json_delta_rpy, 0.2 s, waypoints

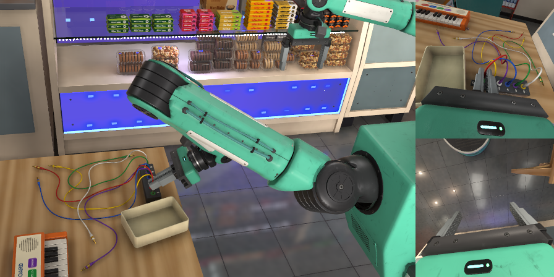R 562 96 304, 0 0 -100, 0 100 0, 110. L 385 554 62, 0 86 -51, 100 0 0, 6. Camera -573 743 940, 76 -26 -59, -26 -96 9

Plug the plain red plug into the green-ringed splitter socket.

{"right": {"position": {"x": -0.1, "y": -0.1, "z": 0.1}}, "left": {"position": {"x": -0.4, "y": 0.4, "z": -5.3}, "rotation": {"roll": -0.3, "pitch": -0.1, "yaw": -0.2}, "grip": 0.00}}
